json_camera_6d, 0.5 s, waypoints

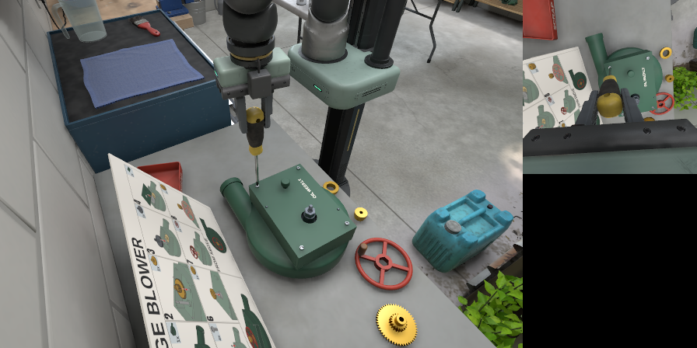R -12 -93 539, 2 68 73, 94 -25 21, 32. Camera 629, -2 -67 -74
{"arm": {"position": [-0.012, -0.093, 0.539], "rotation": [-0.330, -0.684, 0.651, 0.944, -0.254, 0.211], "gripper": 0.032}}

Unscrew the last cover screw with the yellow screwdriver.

{"arm": {"position": [-0.012, -0.089, 0.543], "rotation": [-0.686, -0.518, 0.510, 0.727, -0.512, 0.458], "gripper": 0.022}}
